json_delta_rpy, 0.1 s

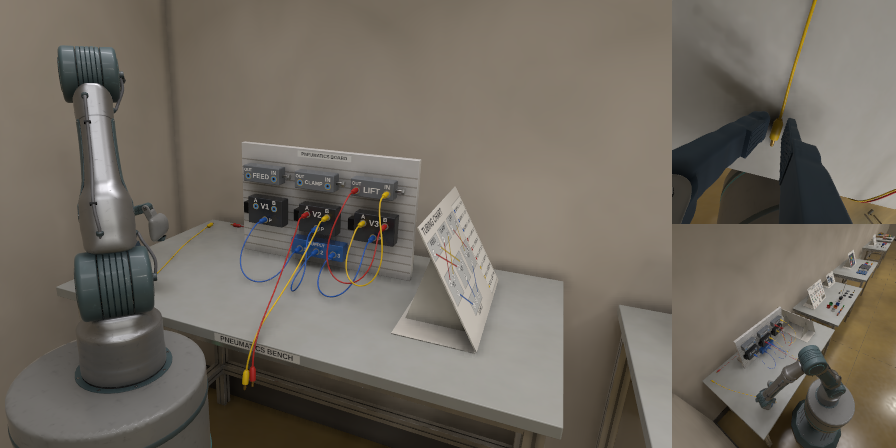R 333 281 33, 13 -30 -95, 39 -86 33, 20. Base. Camera -523 -722 593, 85 43 -31, 46 -89 3

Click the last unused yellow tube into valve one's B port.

{"arm": {"position": {"x": 1.2, "y": -1.3, "z": -4.0}}}
